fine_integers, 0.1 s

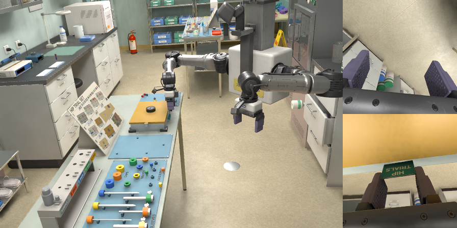R 366 -351 85, 5 6 -100, -70 -71 -8, 49. L 525 359 264, 0 0 -100, 0 -100 0, 94. Base. Camera 1450 1110 864, -54 -73 -42, -78 62 -8
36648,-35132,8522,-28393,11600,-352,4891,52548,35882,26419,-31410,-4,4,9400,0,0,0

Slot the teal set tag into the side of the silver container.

36547,-35214,6713,-28373,11590,-371,3832,52488,35833,26383,-31422,-5,8,9400,14,12,0
